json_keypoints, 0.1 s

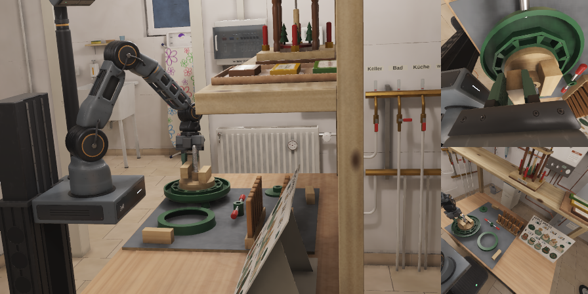R 343 237 132, -1 -26 -97, 100 1 -1, 27. Base. Camera 875 -1728 657, -20 95 -22, 98 19 -6
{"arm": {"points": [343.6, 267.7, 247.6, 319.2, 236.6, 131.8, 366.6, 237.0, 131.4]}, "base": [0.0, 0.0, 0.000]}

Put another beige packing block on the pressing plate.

{"arm": {"points": [343.5, 266.9, 243.4, 324.1, 235.8, 127.7, 361.4, 236.1, 127.4]}}
